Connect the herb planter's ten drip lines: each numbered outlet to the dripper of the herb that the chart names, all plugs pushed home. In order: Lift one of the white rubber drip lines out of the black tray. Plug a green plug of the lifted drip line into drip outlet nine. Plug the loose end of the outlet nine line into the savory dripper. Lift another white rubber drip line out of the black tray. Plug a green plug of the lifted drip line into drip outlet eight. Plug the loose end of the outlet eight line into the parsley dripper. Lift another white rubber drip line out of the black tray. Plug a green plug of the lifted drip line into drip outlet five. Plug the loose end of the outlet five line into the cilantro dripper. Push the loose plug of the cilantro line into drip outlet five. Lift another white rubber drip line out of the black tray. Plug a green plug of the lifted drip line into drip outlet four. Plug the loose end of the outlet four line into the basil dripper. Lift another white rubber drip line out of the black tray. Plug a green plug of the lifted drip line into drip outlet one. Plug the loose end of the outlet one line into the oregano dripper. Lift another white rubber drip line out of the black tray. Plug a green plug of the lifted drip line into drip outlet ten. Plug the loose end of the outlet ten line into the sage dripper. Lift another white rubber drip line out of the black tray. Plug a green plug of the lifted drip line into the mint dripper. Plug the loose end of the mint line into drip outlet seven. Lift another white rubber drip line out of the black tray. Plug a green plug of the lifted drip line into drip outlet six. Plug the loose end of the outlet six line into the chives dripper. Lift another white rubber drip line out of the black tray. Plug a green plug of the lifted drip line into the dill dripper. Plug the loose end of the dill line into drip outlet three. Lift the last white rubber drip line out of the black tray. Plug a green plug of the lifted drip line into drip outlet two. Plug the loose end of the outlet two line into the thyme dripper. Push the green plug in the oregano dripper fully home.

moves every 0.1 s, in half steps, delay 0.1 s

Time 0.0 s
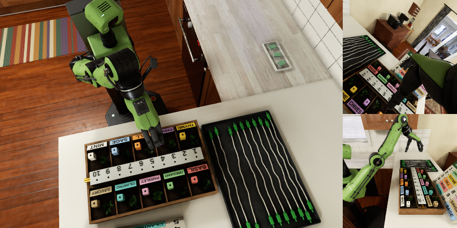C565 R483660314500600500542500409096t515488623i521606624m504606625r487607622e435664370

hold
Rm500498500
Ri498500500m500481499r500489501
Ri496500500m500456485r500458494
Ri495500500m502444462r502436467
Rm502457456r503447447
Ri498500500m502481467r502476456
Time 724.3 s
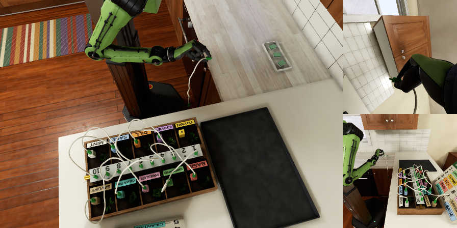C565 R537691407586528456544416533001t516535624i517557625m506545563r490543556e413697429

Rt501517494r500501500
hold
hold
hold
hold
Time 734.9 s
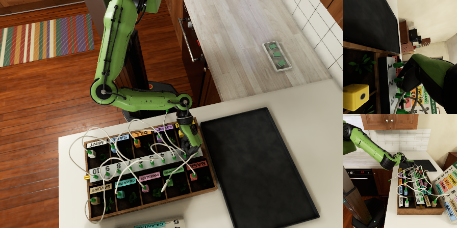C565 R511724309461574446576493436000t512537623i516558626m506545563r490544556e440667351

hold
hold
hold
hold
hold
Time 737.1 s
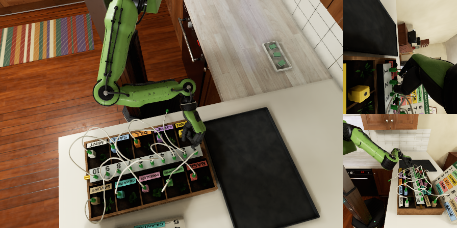C565 R514712325460574446576494436017t515525624i514572626m506544574r490540566e442671353

R480482600512488510500i501497500
R492488586512482512500
R511496566510472508500
R529506547506466502500
R541512533506464494500
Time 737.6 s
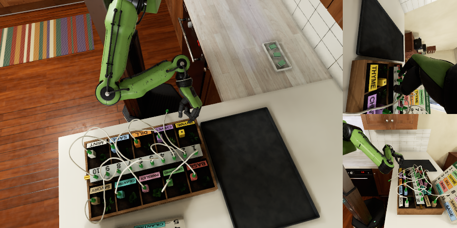C565 R514709346465577446586504450016t515525624i515569626m506544574r490540566e440679359

R547514527506466488500
R547516525506466484500
R545518527508466482500
R541520531508466482500
R535522533510466484500
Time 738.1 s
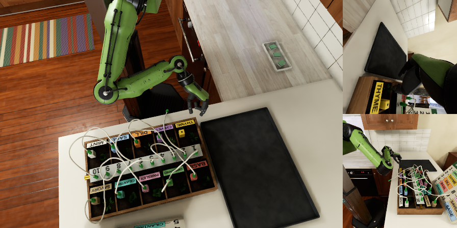C565 R527713353493582443598494479016t515525624i515569626m506544574r490540566e436678359

R529524535510466486500
R519530538512466488500
R509536538514466490500
R497544538514466492500
R483554540514464496500
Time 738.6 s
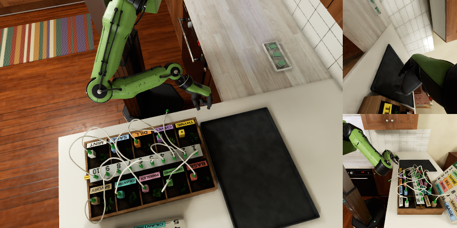C565 R533721363518586453598484508016t515525624i515569626m506544574r490540566e430673359

R469562541516464498500
R455568541518466498500
R447566541518468496500
R443560545520470490500
R447550545522474484500
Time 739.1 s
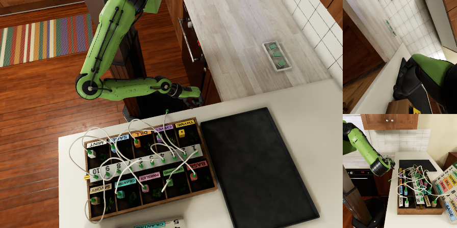C565 R524738374533590474591477535016t515525624i515569626m506544574r490540566e420669362

R451538543521480478500
R447532533519482474500
R432530520517480472500
R414526506515480476500
R402520492514480482500
